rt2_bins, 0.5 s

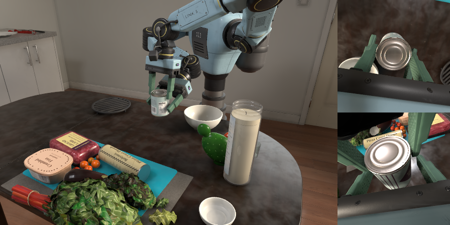R 415 282 134, 79 39 -47, 44 -90 0, 88. L 412 282 176, 14 8 -99, 54 -84 1, 64. Camera 704 1031 483, -36 -83 -43, -92 40 0

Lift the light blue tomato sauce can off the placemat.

0 129 128 128 128 128 128 144 128 128 128 128 128 128 130
